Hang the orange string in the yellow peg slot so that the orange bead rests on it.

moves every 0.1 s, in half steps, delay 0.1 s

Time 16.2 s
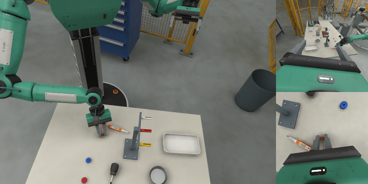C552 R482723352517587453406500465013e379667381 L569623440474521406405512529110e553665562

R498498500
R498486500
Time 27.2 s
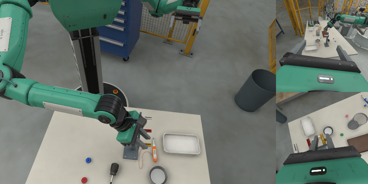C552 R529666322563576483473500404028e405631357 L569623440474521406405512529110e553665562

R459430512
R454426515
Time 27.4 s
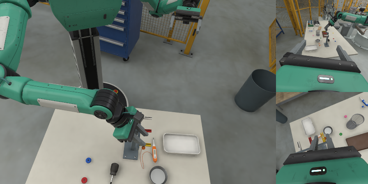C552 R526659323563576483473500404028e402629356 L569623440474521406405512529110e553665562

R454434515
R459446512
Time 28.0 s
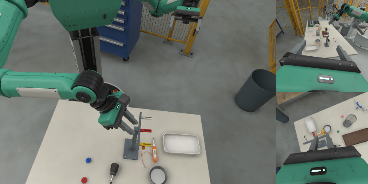C552 R516645325563576483473500404028e391622354 L569623440474521406405512529110e553665562

hold
hold
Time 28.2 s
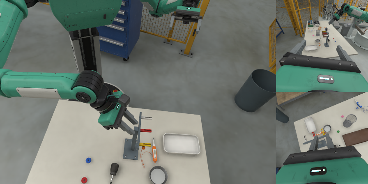C552 R516645325563576483473500404028e391622354 L569623440474521406405512529110e553665562

hold
hold
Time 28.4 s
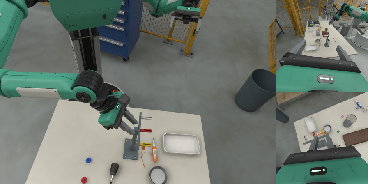C552 R516645325563576483473500404028e391622354 L569623440474521406405512529110e553665562

hold
hold
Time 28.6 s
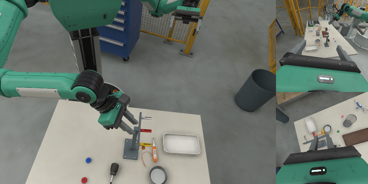C552 R516645325563576483473500404028e391622354 L569623440474521406405512529110e553665562

hold
hold
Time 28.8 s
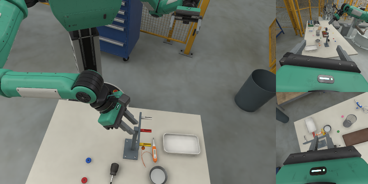C552 R516645325563576483473500404028e391622354 L569623440474521406405512529110e553665562

hold
hold
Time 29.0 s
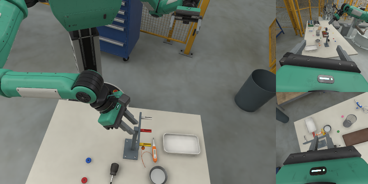C552 R516645325563576483473500404028e391622354 L569623440474521406405512529110e553665562

hold
hold
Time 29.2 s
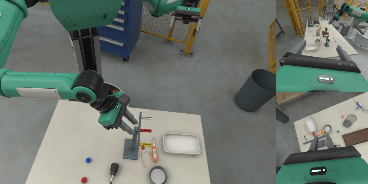C552 R516645325563576483473500404028e391622354 L569623440474521406405512529110e553665562

hold
L494508489500502500494
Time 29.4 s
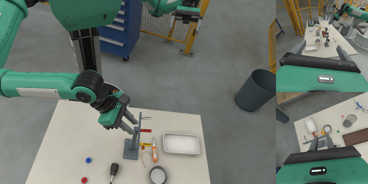C552 R516645325563576483473500404028e391622354 L569623440474521406405512529110e553665562

L494518473502504500487
L492530457504508499500
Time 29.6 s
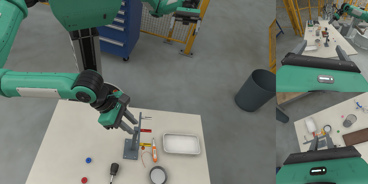C552 R516645325563576483473500404028e391622354 L568624438473522406405512530097e553665562

L490540445504510499494
L488548433504510499500
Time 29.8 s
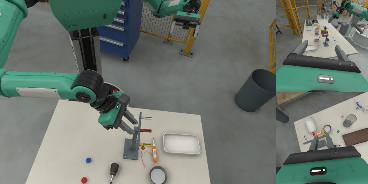C552 R516645325563576483473500404028e391622354 L568628433470523407406512533091e557665560

L487556423506512499493
L486560417506514499500
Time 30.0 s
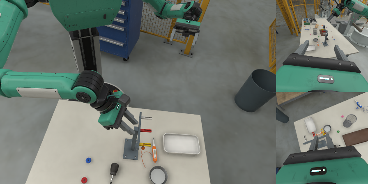C552 R516645325563576483473500404028e391622354 L567634425466525409408511537084e561664556

L484560417506514499494
L484560415506514501500
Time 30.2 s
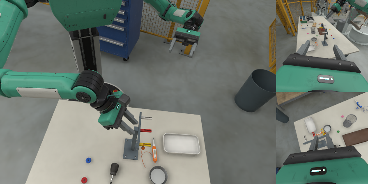C552 R516645325563576483473500404028e391622354 L566640416461527412410510542078e568663550

L484558415506514501493
L482560416506512499500e525522409
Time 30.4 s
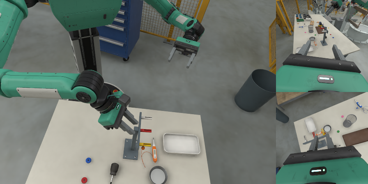C552 R516645325563576483473500404028e391622354 L564647406457528414412508547071e573664542

L482560416506512499493e512528405
L480558416506514499500
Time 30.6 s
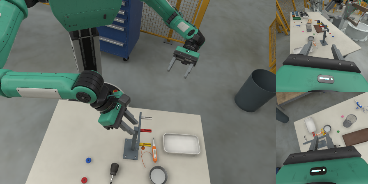C552 R516645325563576483473500404028e391622354 L563654397453530417415508551064e576666533

L478556416506514499494
L477556414506514499500
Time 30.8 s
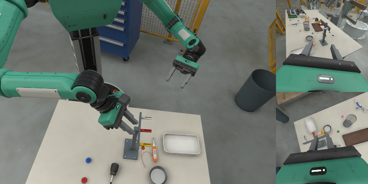C552 R516645325563576483473500404028e391622354 L561660388448532421418507556058e577669523

L475556415506514499493
L473556415506514499500
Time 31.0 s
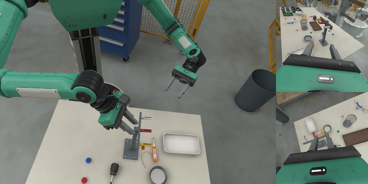C552 R516645325563576483473500404028e391622354 L559667378444534424421505561051e576671513

L471556415506512499494
L469556416506512499500
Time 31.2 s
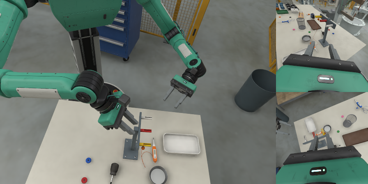C552 R516645325563576483473500404028e391622354 L557673369440535428424504565045e575673502

L468554418506514499494
L466552418506514499500
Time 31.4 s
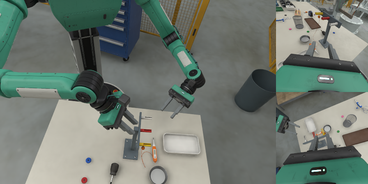C552 R516645325563576483473500404028e391622354 L554680360437537432427502569039e572674491

L462550417506512499493
L458548417504508499500
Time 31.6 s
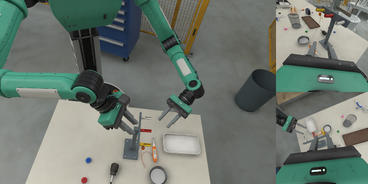C552 R516645325563576483473500404028e391622354 L550685351433538436431501572032e569674480

L454546418
L450542420
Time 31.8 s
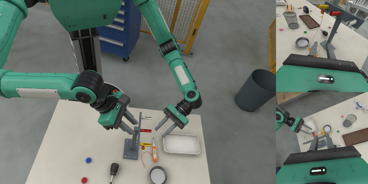C552 R516645325563576483473500404028e391622354 L546691341431539439433500574032e565674469

L444538423
L443532429
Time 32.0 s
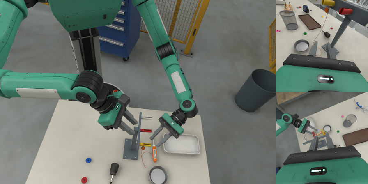C552 R516645325563576483473500404028e391622354 L540696332431539439433500574032e560673460

L444526437
L453516452
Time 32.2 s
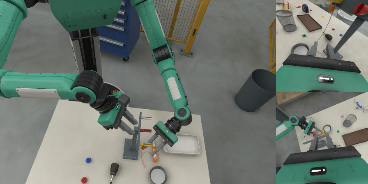C552 R516645325563576483473500404028e391622354 L534699324431539438433500574032e554671452

L460510463
L472504476
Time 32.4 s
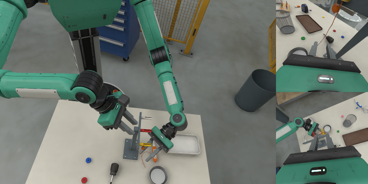C552 R516645325563576483473500404028e391622354 L529701319432539438433500574032e550670446

L480500485
hold
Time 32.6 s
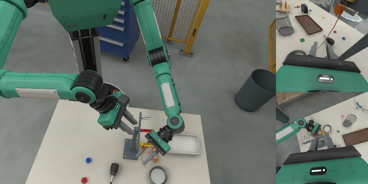C552 R516645325563576483473500404028e391622354 L527702317432539438433500574032e547669443

L498498500
hold
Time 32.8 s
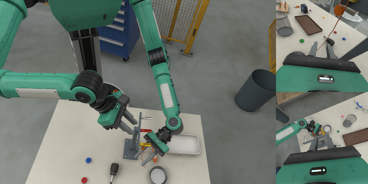C552 R516645325563576483473500404028e391622354 L526702316432539438433500574032e546668442

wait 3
L499496504
L501496506
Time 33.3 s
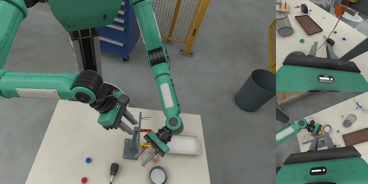C552 R516645325563576483473500404028e391622354 L526702316432539438433500574032e546668442

hold
hold
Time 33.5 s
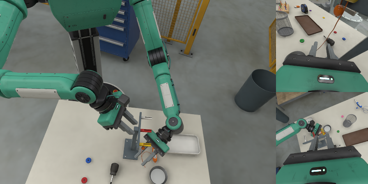C552 R516645325563576483473500404028e391622354 L526702316432539438433500574032e547668442

L498496502
hold
L498496502500500500468
hold
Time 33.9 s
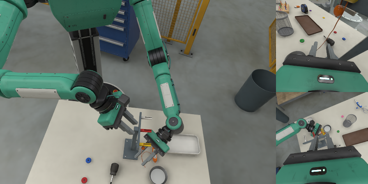C552 R516645325563576483473500404028e391622354 L526702316432539438433500574032e547668442

hold
hold
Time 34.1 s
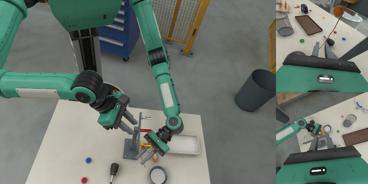C552 R516645325563576483473500404028e391622354 L526702316432539438433500574009e547668442

hold
hold
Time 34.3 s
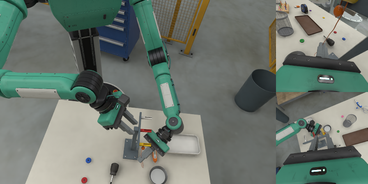C552 R516645325563576483473500404028e391622354 L526702316432539438433500574000e547668442

L503498506
L505498507
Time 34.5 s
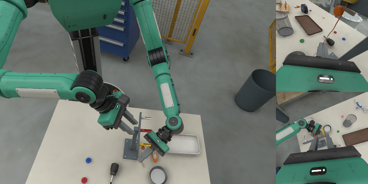C552 R516645325563576483473500404028e391622354 L526702316432539438433500574000e547668442

L507500509
L507500509
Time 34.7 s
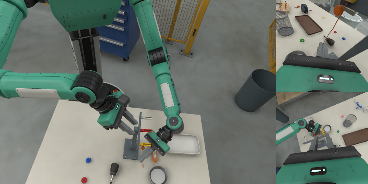C552 R516645325563576483473500404028e391622354 L526702317432539438433500574000e547669443

L510500511
L510498511
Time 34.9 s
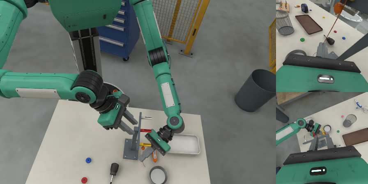C552 R516645325563576483473500404028e391622354 L527702317432539438433500574000e547669443

L507498509
L507500509
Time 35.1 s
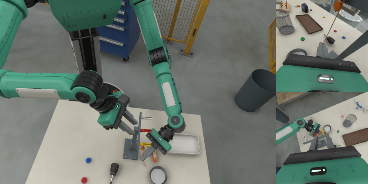C552 R516645325563576483473500404028e391622354 L529702318432539438433500574000e548669444

L509502509
L509502509
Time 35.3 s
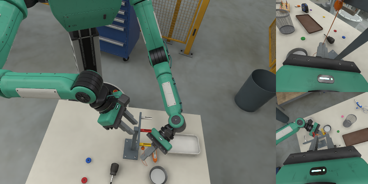C552 R516645325563576483473500404028e391622354 L529702319432539438433500574000e548669444

L507500509
L507500509
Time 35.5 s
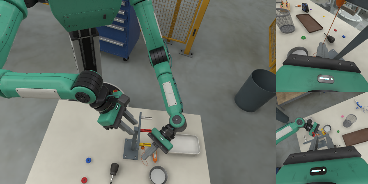C552 R516645325563576483473500404028e391622354 L530703320432539438433500574000e549670445

L507502509
L507504509
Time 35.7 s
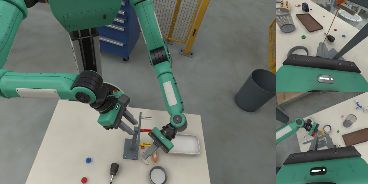C552 R516645325563576483473500404028e391622354 L531703320432539438433500574000e549670446

L507506507
L505506505
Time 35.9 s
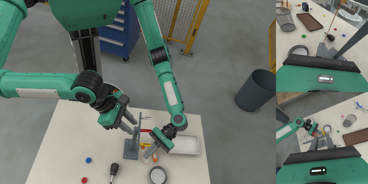C552 R516645325563576483473500404028e391622354 L532704321432539438433500574000e550670446

L503506504
L501506504
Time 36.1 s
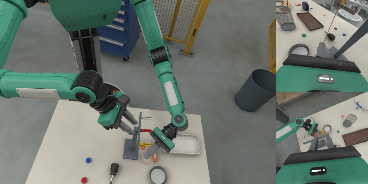C552 R516645325563576483473500404028e391622354 L533705321432539438433500574000e550670446

L500502502
hold
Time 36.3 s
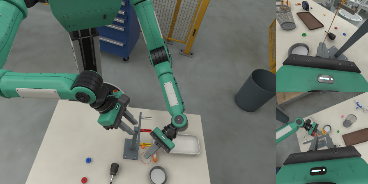C552 R516645325563576483473500404028e391622354 L533706321432539438433500574000e549670446

hold
hold
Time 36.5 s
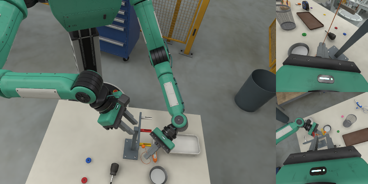C552 R516645325563576483473500404028e391622354 L533706321432539438433500574000e549670446

L503498504
L507496503
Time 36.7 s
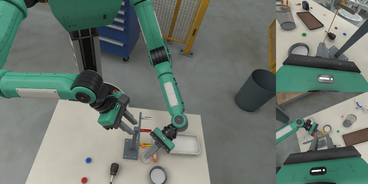C552 R516645325563576483473500404028e391622354 L533706321432539438433500574000e549670446

L510496501
L512496500
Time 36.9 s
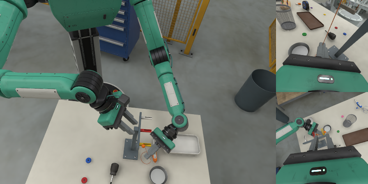C552 R516645325563576483473500404028e391622354 L534706321432539438433500574000e550670446

L510496501
L510496501
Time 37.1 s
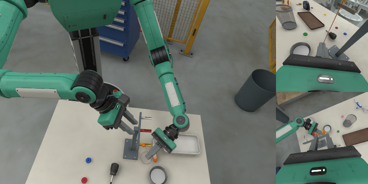C552 R516645325563576483473500404028e391622354 L535706321432539438433500574000e550669445

L510498501
L508500503
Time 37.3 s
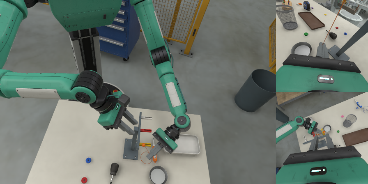C552 R516645325563576483473500404028e391622354 L536706321432539438433500574000e550668445

L507500503
L506500501
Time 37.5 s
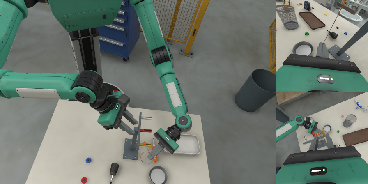C552 R516645325563576483473500404028e391622354 L538706321432539438433500574000e551668444

L506500501
hold
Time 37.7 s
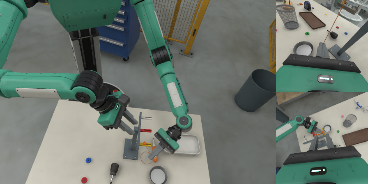C552 R516645325563576483473500404028e391622354 L538706321432539438433500574000e551668444

hold
hold
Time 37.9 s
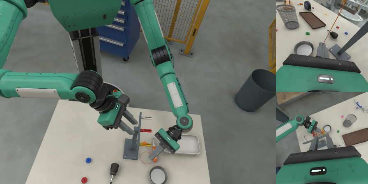C552 R515645325563576483473500404028e391622354 L539706321432539438433500574000e551667443

L502502502
L502504502
L498502502
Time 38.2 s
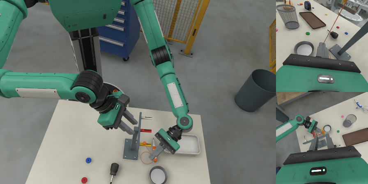C552 R516645325563576483473500404028e391622354 L539706320432539438433500574000e551667443

L496500503
L492502501
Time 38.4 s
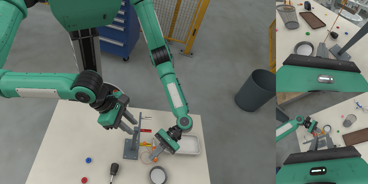C552 R515645325563576483473500404028e391622354 L538706320432539438433500574000e550667443

L490502499
L486504500500502498500
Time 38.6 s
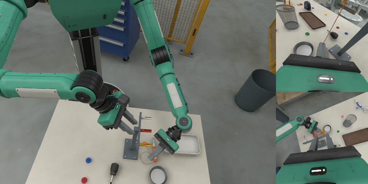C552 R516645325563576483473500404028e391622354 L537706320432539438433500574000e550667443

L484504500
L484502498500500500500
